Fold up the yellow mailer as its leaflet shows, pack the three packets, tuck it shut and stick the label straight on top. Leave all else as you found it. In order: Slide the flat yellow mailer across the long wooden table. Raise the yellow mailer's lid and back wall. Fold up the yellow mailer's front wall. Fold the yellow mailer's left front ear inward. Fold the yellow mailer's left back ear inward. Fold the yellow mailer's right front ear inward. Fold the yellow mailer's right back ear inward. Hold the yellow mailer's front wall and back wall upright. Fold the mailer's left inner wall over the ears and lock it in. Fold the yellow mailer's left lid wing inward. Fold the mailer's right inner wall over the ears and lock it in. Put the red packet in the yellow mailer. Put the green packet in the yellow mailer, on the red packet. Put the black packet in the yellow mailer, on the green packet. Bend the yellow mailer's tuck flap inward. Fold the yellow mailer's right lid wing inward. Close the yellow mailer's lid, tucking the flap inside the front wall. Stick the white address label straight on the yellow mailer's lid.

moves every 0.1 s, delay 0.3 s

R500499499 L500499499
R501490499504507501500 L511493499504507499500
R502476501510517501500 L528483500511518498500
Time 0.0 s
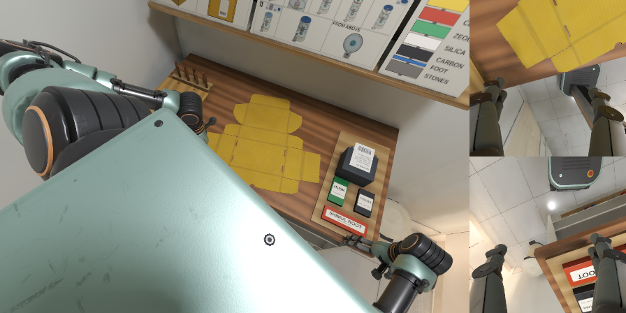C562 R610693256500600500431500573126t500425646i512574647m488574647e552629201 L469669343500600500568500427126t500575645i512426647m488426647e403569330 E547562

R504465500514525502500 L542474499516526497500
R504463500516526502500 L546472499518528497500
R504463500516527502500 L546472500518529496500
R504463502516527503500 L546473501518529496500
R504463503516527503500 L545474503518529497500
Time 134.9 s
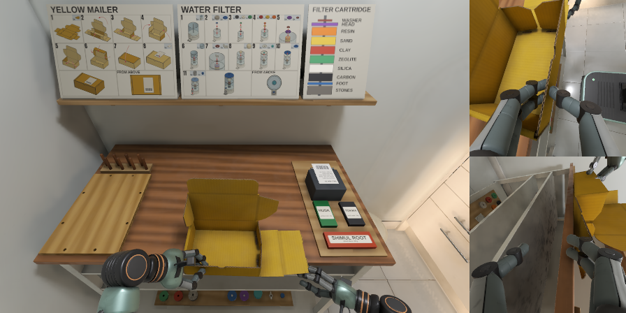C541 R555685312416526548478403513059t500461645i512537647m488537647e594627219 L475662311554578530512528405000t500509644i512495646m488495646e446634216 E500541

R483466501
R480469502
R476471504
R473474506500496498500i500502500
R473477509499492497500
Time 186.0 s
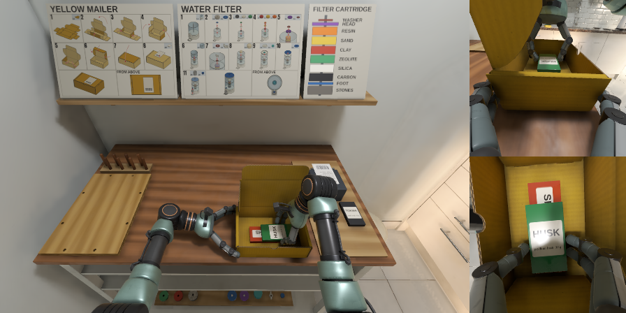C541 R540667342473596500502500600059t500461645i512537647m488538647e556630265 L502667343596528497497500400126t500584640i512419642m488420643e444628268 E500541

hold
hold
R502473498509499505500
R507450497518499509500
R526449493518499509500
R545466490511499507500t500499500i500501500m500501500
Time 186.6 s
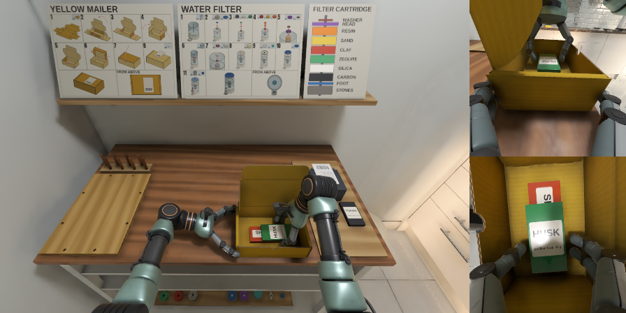C541 R540666342472596501502499600069t500456645i512543647m488543647e556630265 L502667343596528497497500400126t500584640i512419642m488420643e444628268 E500541

R560481490
R564491491499502502500
R564496496496510501500
R561497500495518501500t500499500i500501500m500501500
R550498506495526501500
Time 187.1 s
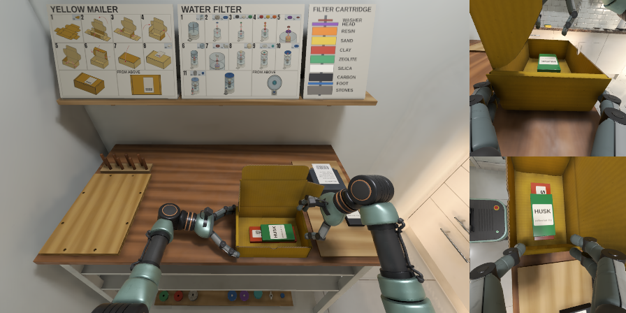C541 R556648340462590520501479598070t500456645i512543647m488543647e584629256 L502667343596528497497500400126t500584640i512419642m488420643e444628268 E500541

R541499510495531500500
R535500512495533500500
R533500513495533500500t500499500i500501500m500501500
R530500513495532500500
R529501514495533500500 Lm500529508
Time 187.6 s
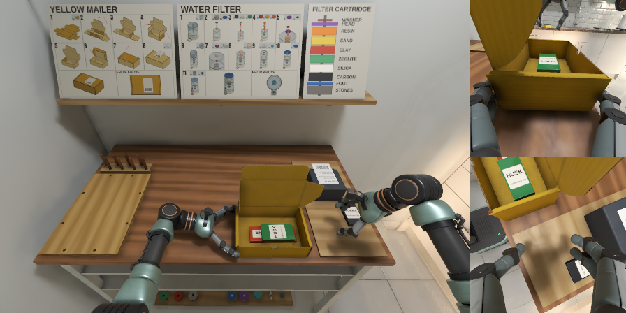C541 R586647342470592526541488591072t500455645i512544647m488544647e610615251 L502667343596528497497500400126t500584640i512419642m488420643e443628268 E500541

R526503514496533501500
R522505514496533501500t500499500i500501500m500501500
R517506515496533501500
R514508516495533501500
R512509517495533500500
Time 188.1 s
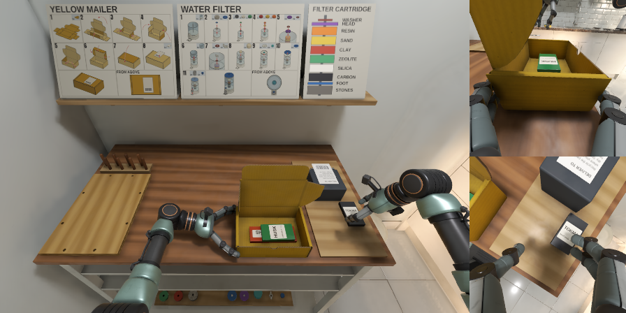C541 R602649350485594531584496554073t500454645i512544647m488544647e612612254 L502667343596528497497500400126t500584640i512419642m488420643e443628268 E500541

R511509515496530500500
R506505509498520500500
hold
hold
hold
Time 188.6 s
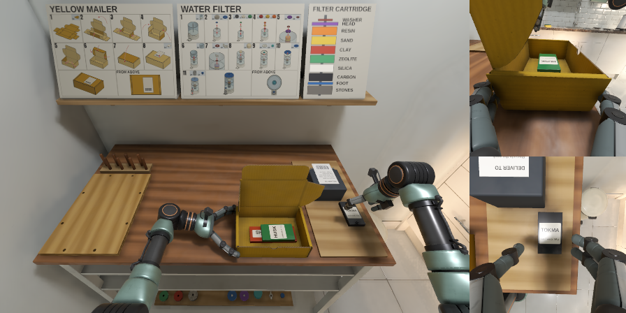C541 R609653357498596528600500507074t500454645i512545647m488545647e603615264 L502667343596528497497500400126t500584640i512419642m488421643e443628268 E500541

hold
hold
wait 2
R500511499
R501523500
R501528499
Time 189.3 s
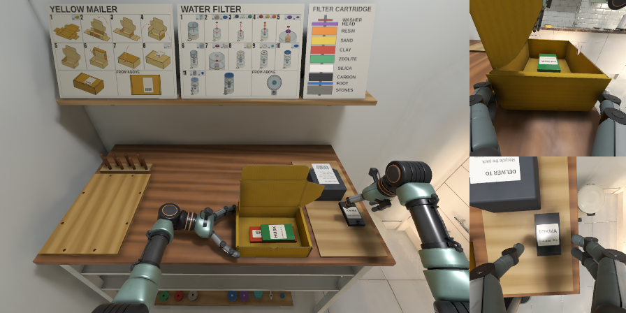C541 R610654358500596527600500499074t500454645i512545647m488545647e602616265 L502667343596528497497500400126t500584640i512419642m488420643e443628268 E500541

R500522499
R500521499
R499519499
R499512499
hold
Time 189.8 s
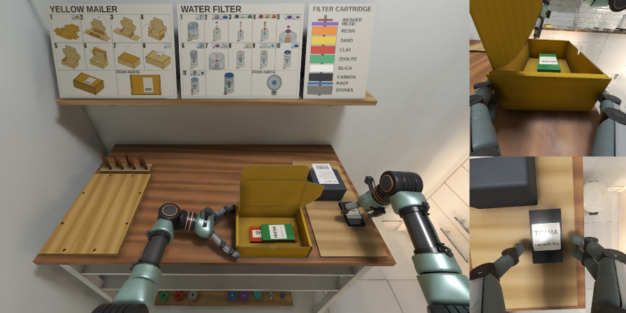C541 R610665359500596527600500499074t500454645i512545647m488545647e600618264 L502667343596528497497500400126t500584640i512419642m488420643e443628268 E500541

hold
Rt500504500i500496500m500496500
Rt500512500i500488500m500488500
Rt500512500i500488500m500488500
Rt500511500i500489500m500489500
Rt500503500i500497500m500497500
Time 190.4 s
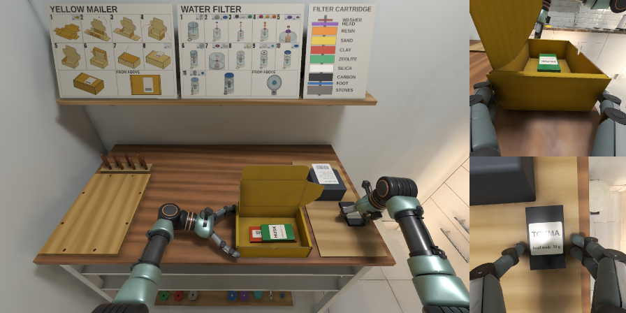C541 R610669359500596527600500499073t500454645i512545647m488545646e598619264 L502667343596528497497500400126t500584640i512419642m488420643e443628268 E500541

Rt500509498i500494499m500493499
Rt500516496i500489498m500489498
Rm500488498
Rt500517496i500486497m500485497
hold
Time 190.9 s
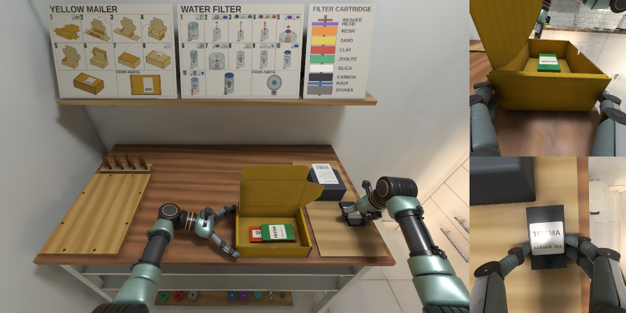C541 R610669359501596527600500499054t500464645i512535647m488535647e598619264 L502667343596528497497500400126t500584640i512419642m488420643e443628268 E500541

hold
R499484498500499500500
R498469497501497500500
R495461491502487499500
R490466482503476499500
R487472478504470499500
R485478478504468499500
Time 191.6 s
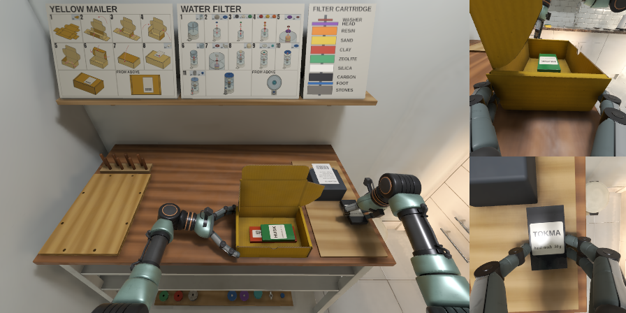C541 R610663358500596528600500501053t500465645i512534646m488535646e600618263 L502667343596528497497500400126t500584640i512419642m488421643e443628268 E500541

R482483479504466498500
R479486480505466498500
R475489481505467498500
R473492482505467498500
R469494483505466497500
